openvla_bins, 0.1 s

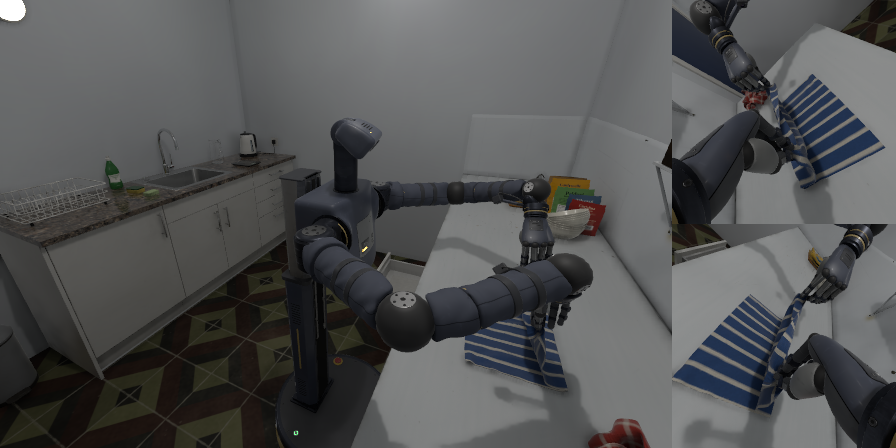R 467 228 704, 10 92 37, 48 -37 80, 0, tips 13 40 124, 20 45 124, 5 51 126, -12 47 122, -28 49 109. L 563 117 898, 10 92 37, 41 -37 83, 0, tips 15 -42 124, 23 -53 126, 3 -47 125, -12 -47 122, -28 -49 109. Base. Camera 1525, -1 -91 -41

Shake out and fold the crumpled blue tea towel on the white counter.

123 131 132 130 126 130 0 128 128 128 128 128 128 128 128 128 128 128 128 128 128 128 122 131 133 129 127 130 0 128 128 128 128 128 128 128 128 128 128 128 128 128 128 128 128 128 128
